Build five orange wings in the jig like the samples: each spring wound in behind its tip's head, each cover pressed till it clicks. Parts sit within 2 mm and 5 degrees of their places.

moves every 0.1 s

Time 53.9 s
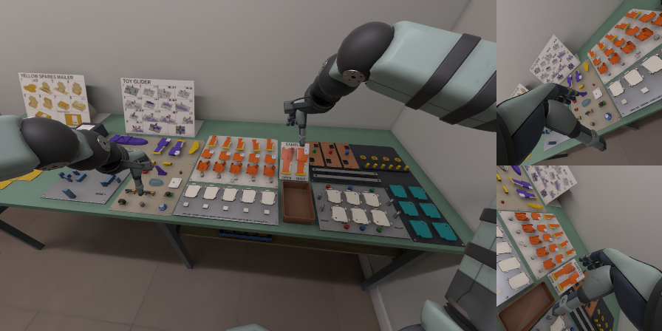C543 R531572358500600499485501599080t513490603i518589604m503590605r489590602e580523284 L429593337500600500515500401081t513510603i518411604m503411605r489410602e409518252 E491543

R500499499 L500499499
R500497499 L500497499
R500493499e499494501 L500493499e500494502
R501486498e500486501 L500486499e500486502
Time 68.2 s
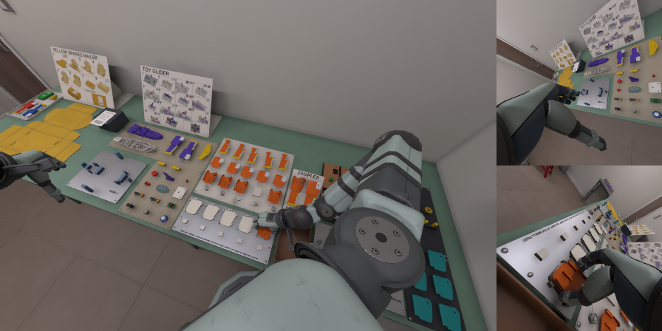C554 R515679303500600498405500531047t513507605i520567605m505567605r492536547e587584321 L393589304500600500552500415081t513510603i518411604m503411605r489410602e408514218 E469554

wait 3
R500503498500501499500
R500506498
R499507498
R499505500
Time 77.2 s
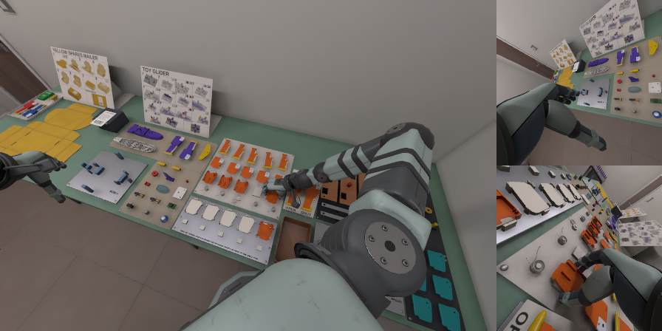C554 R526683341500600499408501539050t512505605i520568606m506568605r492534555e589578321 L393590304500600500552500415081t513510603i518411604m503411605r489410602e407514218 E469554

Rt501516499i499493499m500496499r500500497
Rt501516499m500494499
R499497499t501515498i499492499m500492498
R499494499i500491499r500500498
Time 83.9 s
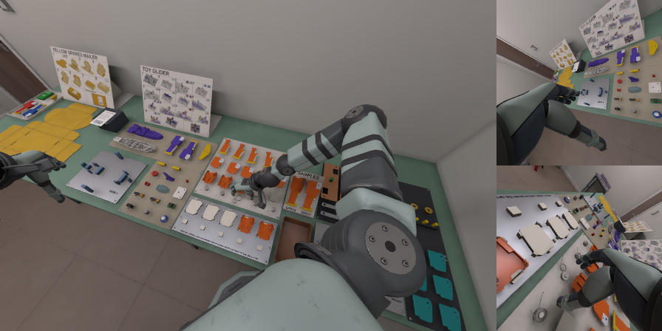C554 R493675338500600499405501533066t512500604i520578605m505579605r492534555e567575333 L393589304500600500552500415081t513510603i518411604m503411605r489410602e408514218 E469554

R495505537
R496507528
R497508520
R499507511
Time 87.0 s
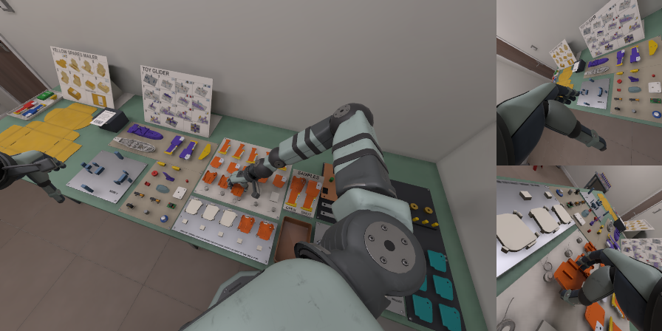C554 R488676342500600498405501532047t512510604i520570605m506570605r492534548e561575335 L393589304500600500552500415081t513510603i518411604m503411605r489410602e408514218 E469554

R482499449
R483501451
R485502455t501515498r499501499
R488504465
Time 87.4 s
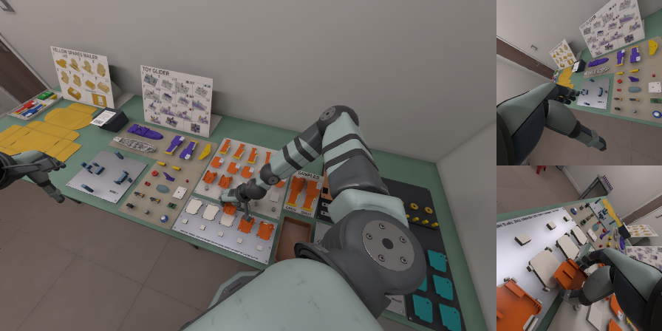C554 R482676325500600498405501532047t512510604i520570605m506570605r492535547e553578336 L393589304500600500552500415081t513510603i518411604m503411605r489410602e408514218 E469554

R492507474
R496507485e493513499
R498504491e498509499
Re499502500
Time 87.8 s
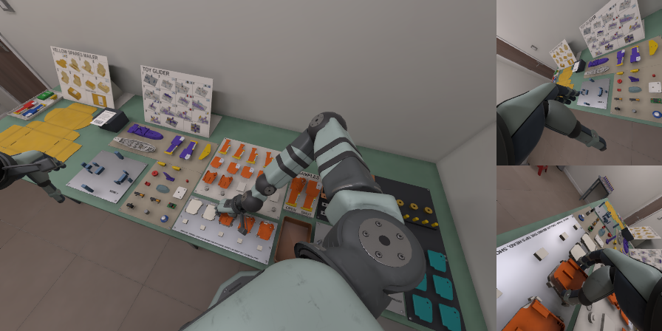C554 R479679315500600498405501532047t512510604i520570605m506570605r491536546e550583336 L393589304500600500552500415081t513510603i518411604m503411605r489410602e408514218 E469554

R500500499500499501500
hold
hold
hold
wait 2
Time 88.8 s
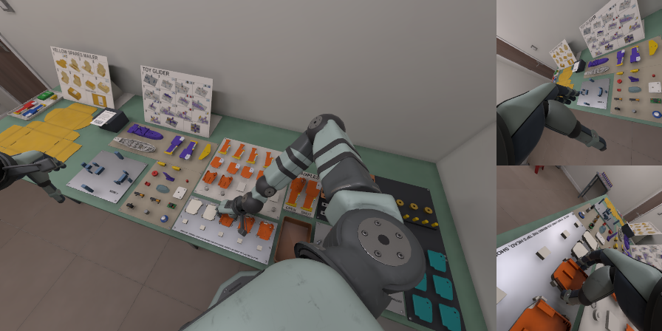C554 R479681315500600496407502536047t512510604i520570605m506570605r491536546e549584336 L393589304500600500552500415081t513510603i518411604m503411605r489410602e408514218 E469554

R500503499
hold
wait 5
Rt501508500i500496500m500497500
Rt501500500i500499500m500499500
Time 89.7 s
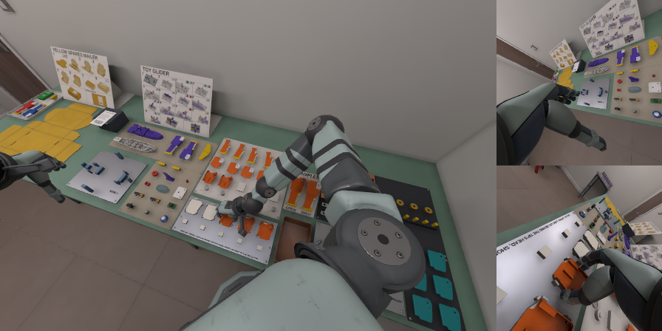C554 R479682315500600496407502535048t513510605i520570606m505570605r491536546e549585336 L393589304500600500552500415081t513510603i518411604m503411605r489410602e408514218 E469554

Rt500499500i500501500m500501500
hold
R501500499t499500500i500501500m500501500
Rt500499500i500502500m500502500
Rt500495500i500505500m500505500
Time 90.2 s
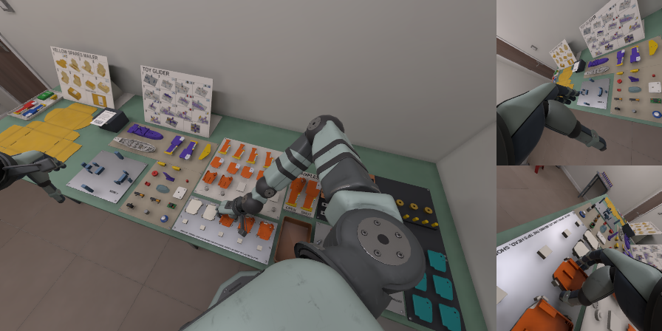C554 R479682315500600496407502535051t513508605i520571606m505572605r491536546e549585336 L393589304500600500552500415081t513510603i518411604m503411605r489410602e408514218 E469554

Rt500491500i500508500m500508500r500499504
Rt500493500i500506500m500506500r501498505
Rm500503500r501498506
Rr500499505
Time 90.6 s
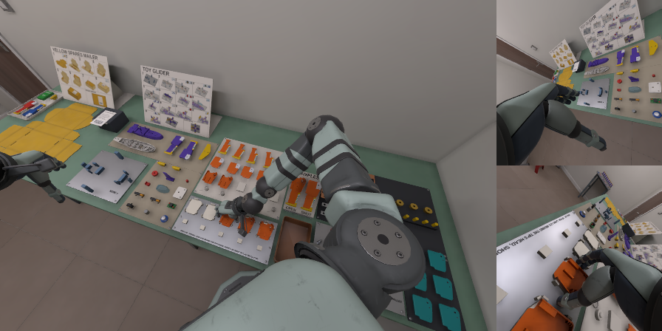C554 R479682315500600496407502535066t513500605i520578606m505579605r492534551e549585336 L393589304500600500552500415081t513510603i518411604m503411605r489410602e408514218 E469554

Rr500500504
R500497500
R500492499
R500486502r500500501
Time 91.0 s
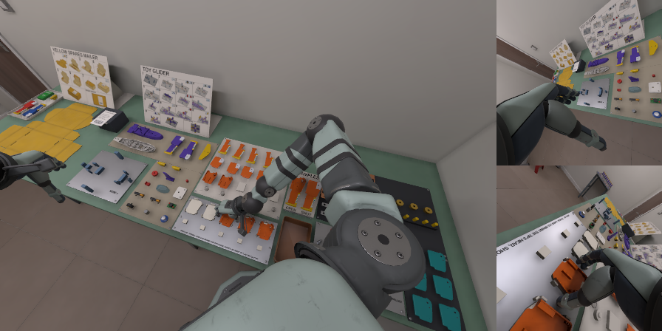C554 R479681315500600496407502535066t513500605i520579606m505579605r492534555e549584336 L393589304500600500552500415081t513510603i518411604m503411605r489410602e408514218 E469554

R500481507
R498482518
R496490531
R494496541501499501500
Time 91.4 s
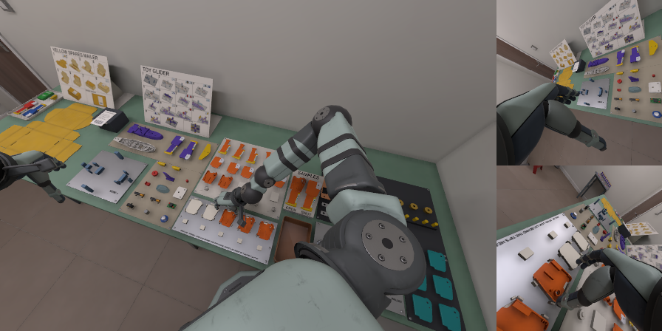C554 R478675322500600496407502535066t513500605i520579606m505579605r492534555e551577337 L393589304500600500552500415081t513510603i518411604m503411605r489410602e408514218 E469554

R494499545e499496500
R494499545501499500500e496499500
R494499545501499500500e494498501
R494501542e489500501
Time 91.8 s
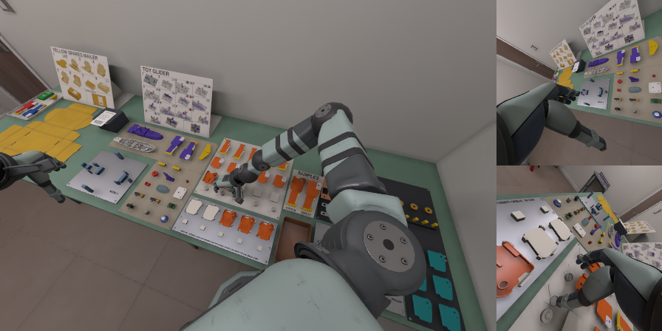C554 R475675341500600497406501534066t513500605i520579606m505579605r492534555e550576337 L393589304500600500552500415081t513510603i518411604m503411605r489410602e408514218 E469554

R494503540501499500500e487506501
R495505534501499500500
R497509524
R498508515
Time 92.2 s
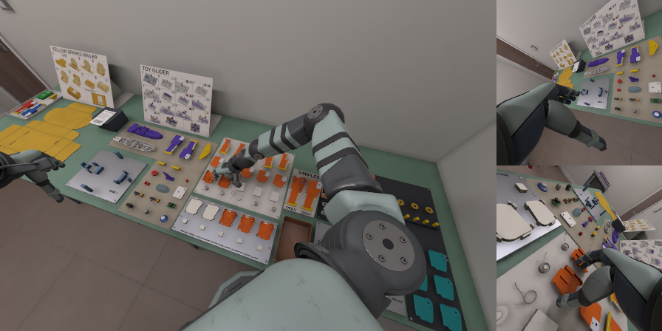C554 R473677356500600498405501533066t513500605i520579606m505579605r492534555e546577337 L393589304500600500552500415081t513510603i518411604m503411605r489410602e408513217 E469554

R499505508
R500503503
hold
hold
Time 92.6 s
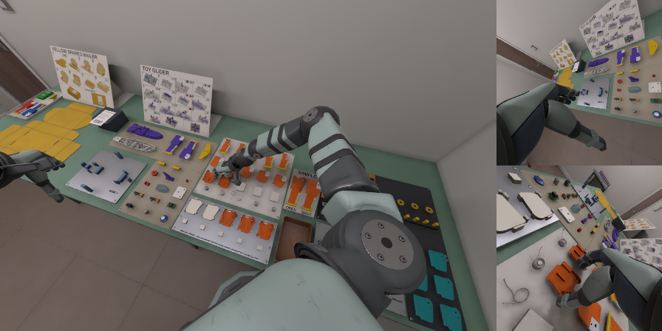C554 R473679358500600498405501533066t513500605i520579606m505579605r492534555e544579337 L393589304500600500552500415081t513510603i518411604m503411605r489410602e408513217 E469554

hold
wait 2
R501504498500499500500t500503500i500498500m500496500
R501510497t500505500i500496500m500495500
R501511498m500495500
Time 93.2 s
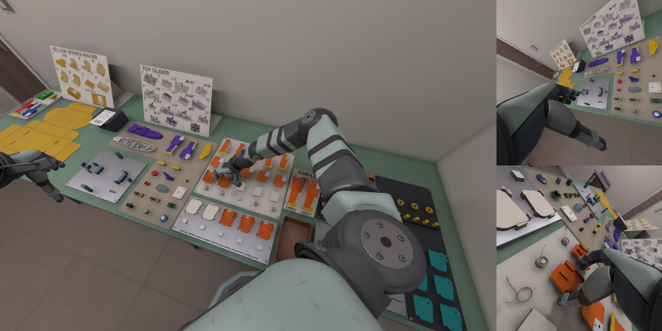C554 R473681358500600498405501532060t513503605i520576606m505575605r492534555e543580337 L393589304500600500552500415081t513510603i518411604m503411605r489410602e408513217 E469554

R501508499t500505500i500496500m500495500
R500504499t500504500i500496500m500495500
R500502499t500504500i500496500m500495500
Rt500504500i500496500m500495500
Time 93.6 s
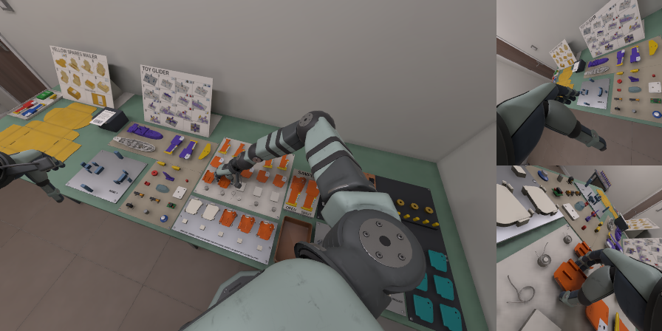C554 R473683358500600498405501532052t513507605i520572606m505570605r492534555e543582336 L393589304500600500552500415081t513510603i518411604m503411605r489410602e408513217 E469554

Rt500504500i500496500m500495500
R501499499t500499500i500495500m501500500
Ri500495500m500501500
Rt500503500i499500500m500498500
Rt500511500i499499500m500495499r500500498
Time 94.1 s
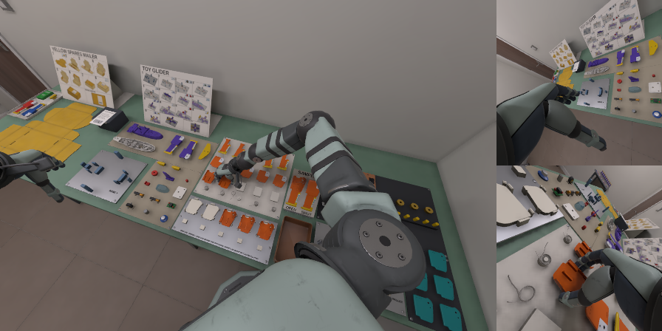C554 R473683358500600498405501532050t513505605i520568606m505569605r492534555e543582336 L393589304500600500552500415081t513510603i518411604m503411605r489410602e408513217 E469554

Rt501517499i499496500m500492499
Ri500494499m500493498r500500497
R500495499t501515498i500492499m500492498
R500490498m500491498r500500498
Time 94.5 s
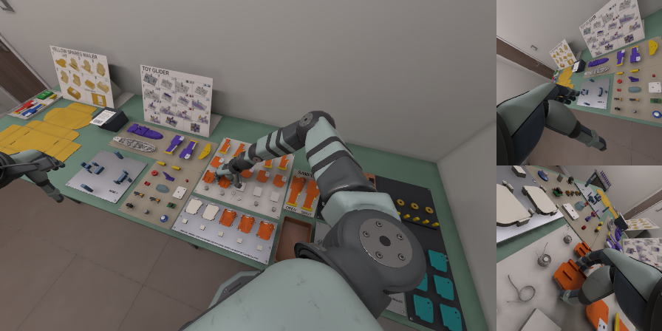C554 R473683358500600498405501532047t513509605i520568605m505568605r492534553e543582337 L393589304500600500552500415081t513510603i518411604m503411605r489410602e408514217 E469554

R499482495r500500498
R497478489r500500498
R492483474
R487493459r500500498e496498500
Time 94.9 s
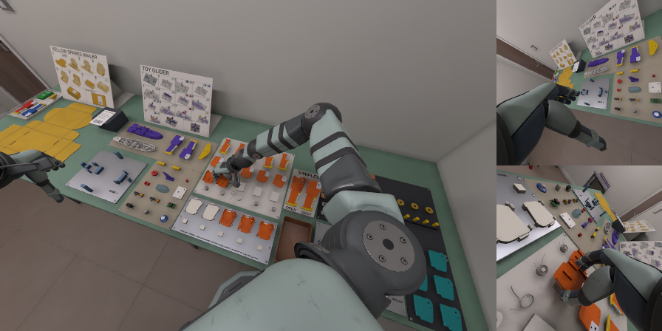C554 R471676353500600498405500532047t513508604i520568605m506568605r492534551e544576337 L393589304500600500552500415081t513510603i518411604m503411605r489410602e408514217 E469554

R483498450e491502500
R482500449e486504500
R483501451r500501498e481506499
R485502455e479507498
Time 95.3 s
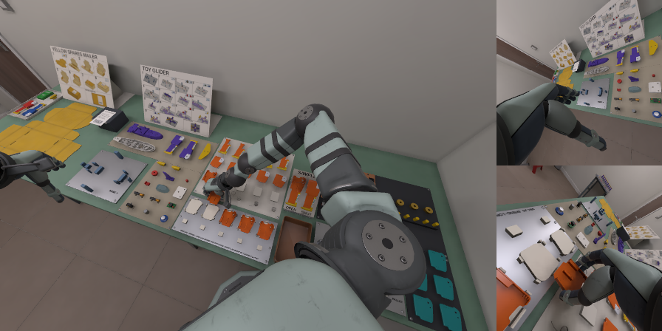C554 R464676333500600498405501532047t513508604i520568605m506568605r492534549e539578337 L393589304500600500552500415081t513510603i518411604m503411605r489410602e408514218 E469554

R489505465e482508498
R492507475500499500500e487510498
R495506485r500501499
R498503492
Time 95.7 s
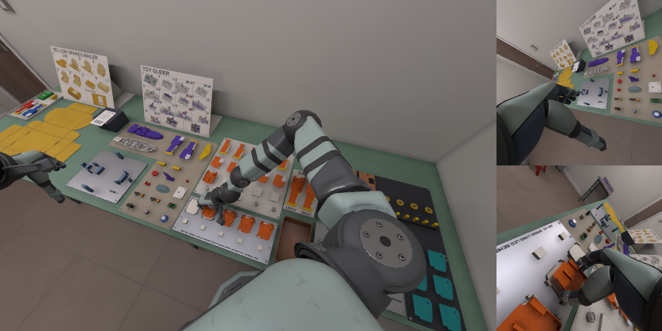C554 R460678322500600498405501531047t513508604i520568605m506568605r492535547e534582336 L393589304500600500552500415081t513510603i518411604m503411605r489410602e408514218 E469554

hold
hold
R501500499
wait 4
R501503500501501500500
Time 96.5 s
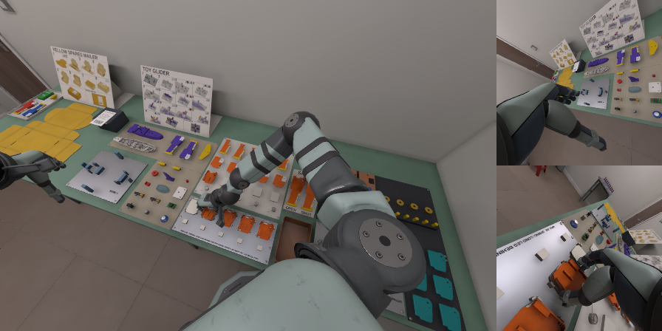C554 R460679321500600498405501531047t513508604i520568605m506568605r492536547e533582336 L393589304500600500552500415081t513510603i518411604m503411605r489410602e408514218 E469554

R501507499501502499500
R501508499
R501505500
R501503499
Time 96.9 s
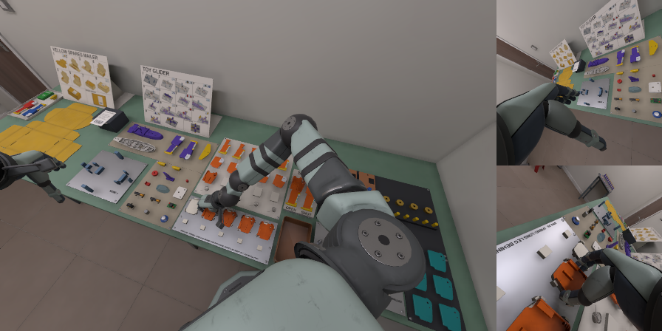C554 R460682321501600499406501533047t513508604i520568605m506568605r492536547e532584336 L393589304500600500552500415081t513510603i518411604m503411605r489410602e408514218 E469554

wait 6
Rt500508500i500497500m500496500
Rt500499500i500499500m500499500
Ri500501500m500501500
hold
Rt501500500i500501500m500501500
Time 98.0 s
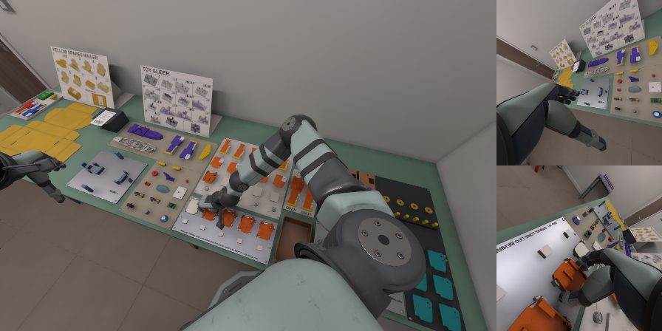C554 R460682321501600499406501533051t513506604i520570605m506570605r492536547e532584336 L393589304500600500552500415081t513510603i518411604m503411605r489410602e408514218 E469554

Rt500499500i500502500m500501500
Rt500495500i500506500m500506500
Rt499492500i500509500m500509500r500499504
Rt499494500r500498505
Rt500497500r500498506
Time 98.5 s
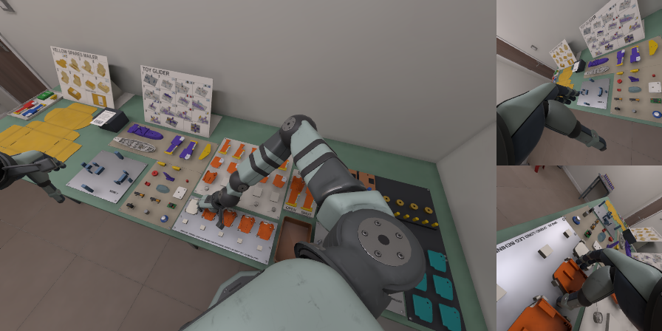C554 R460682321501600499406501533066t513499605i520578605m506578605r492534551e532584336 L393589304500600500552500415081t513510603i518411604m503411605r489410602e408514218 E469554

Rr500499505
Rr500500504
R500497500t500501500
R500492499
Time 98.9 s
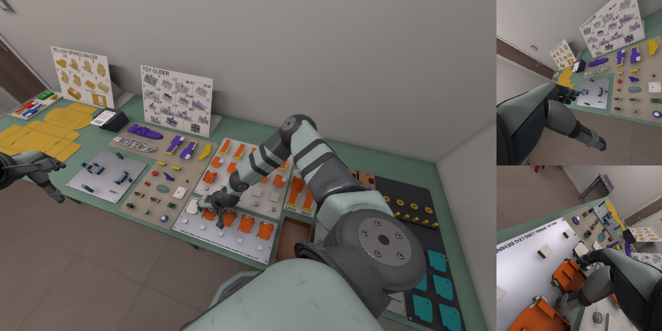C554 R460682321501600499406501533066t513500605i520579605m506579605r492534555e532584336 L393589304500600500552500415081t513510603i518411604m503411605r489410602e408514218 E469554

R500486502
R500480507
R499482519
R497490531
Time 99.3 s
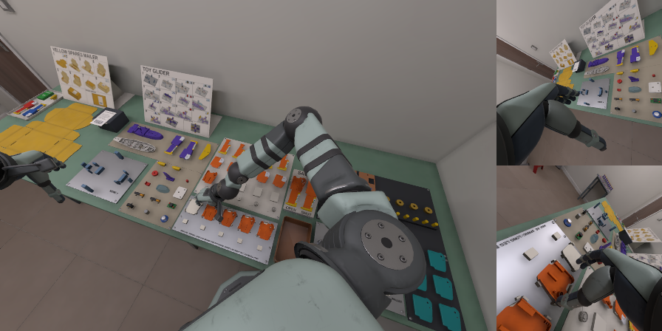C554 R460675326501600499406501533066t513500605i520579605m506579605r492534555e533579337 L393589304500600501552500415081t513510603i518411604m503411605r489410602e408514218 E469554

R495497541500499500500
R495499544e501501500
R495499545
R495499545500500501500
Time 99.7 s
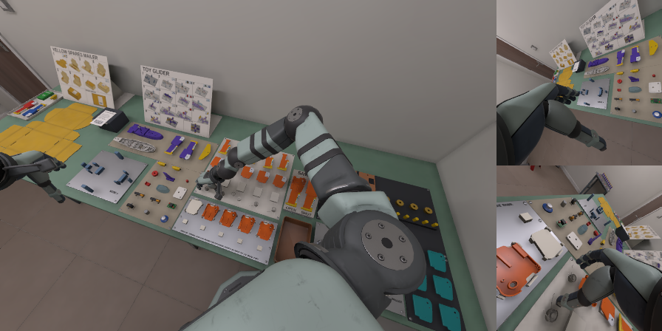C554 R457675345501600499405501532066t513500605i520579605m506579605r492534555e534578336 L393589304500600500552500415081t513510603i518411604m503411605r489410602e408514218 E469554

R494500543
R495503540
R496506534500500500500
R498509524
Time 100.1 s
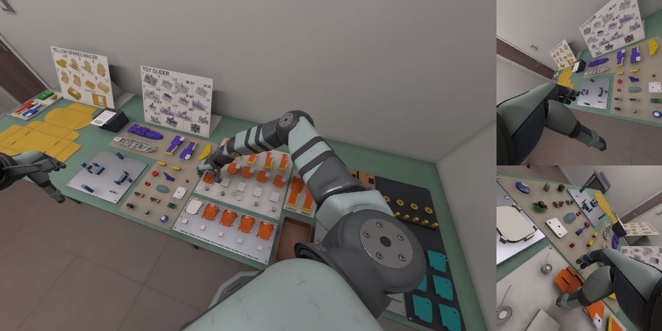C554 R455677361500600498405501532066t513500605i520579605m506579605r492534555e529581335 L393589304500600500552500415081t513510603i518411604m503411605r489410602e408514218 E469554

R499508515
R500505508
R500501503
hold
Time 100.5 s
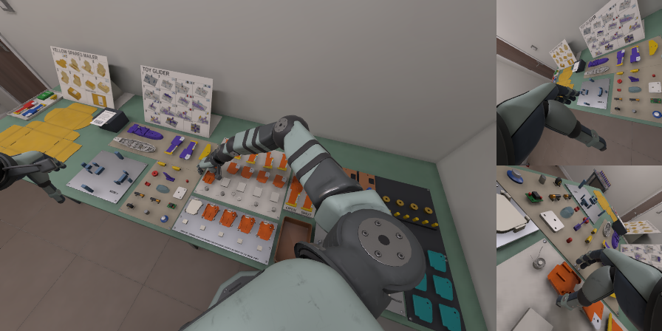C554 R454679364500600498405501532066t513500605i520579605m506579605r492534555e527584335 L393589304500600500552500415081t513510603i518411604m503411605r489410602e408514217 E469554

hold
hold
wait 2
R500506499t500504500i499497500m500497500
R500512499500500501500t500505500i499495500m500495500
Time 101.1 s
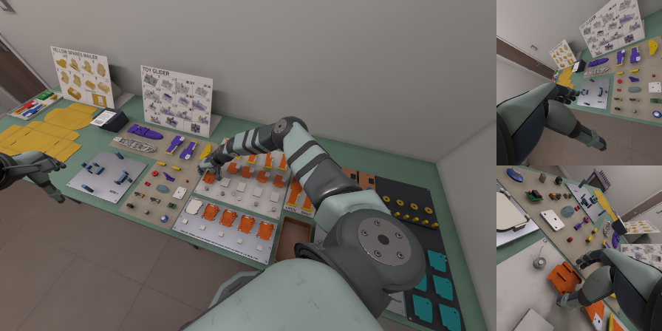C554 R454681364500600498405501532063t513502605i520577605m506577605r492534555e526585334 L393589304500600500552500415081t513510603i518411604m503411605r489410602e408514218 E469554

R501512498
R501507499t500505500i500495500m500495500
R501504499500500500500t500505500i500495500m500495500
Ri500495500m500495500
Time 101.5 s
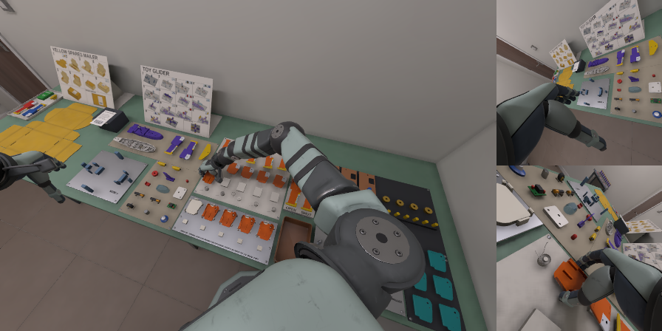C554 R454684364500600498405500532051t513507605i520571605m506571605r492534555e526588333 L393589304500600500552500415081t513510603i518411604m503411605r489410602e408514217 E469554

Rt499504500i500495500m500495500
Rt499500500i500495500m500498500
Rt500505500i500499500
Rt501511499i500497500m500496499r500500498
Rt502517499i500495500m499494499
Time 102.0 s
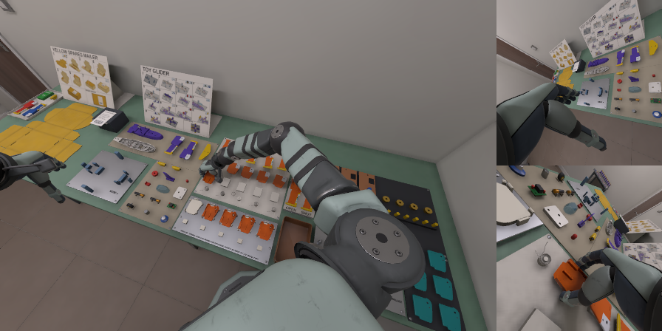C554 R454684364500600498405500532049t513508605i520569605m506570605r492534555e525588333 L393589304500600500552500415081t513510603i518411604m503411605r489410602e408514217 E469554

Rr500500497
Rt501515498i499492499m499492498
Ri499491499m500491498r500500498
R500495499r500500498
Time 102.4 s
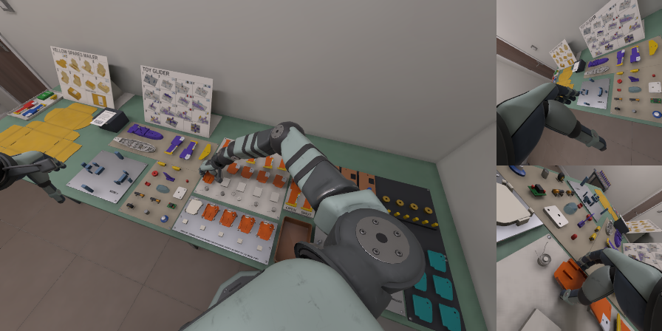C554 R454684364500600498405500532047t513509605i520569605m505569605r492534552e525588333 L393589304500600500552500415081t513510603i518411604m503411605r489410602e408514217 E469554

R500490498m500492499r500500498
R500482496
R498478490t500516498i500493499r500500498e506485504
R492483475e504487502
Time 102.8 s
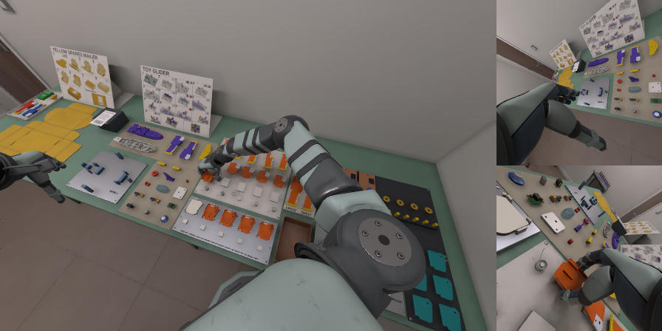C554 R454678362500600498405500532047t513509604i520569605m505569605r492534550e528583335 L393589304500600500552500415081t513510603i518411604m503411605r489410602e408514217 E469554

R486492458e498493500
R483498450r500501498e491496498
R483500449e486499497
R483500451e484502496
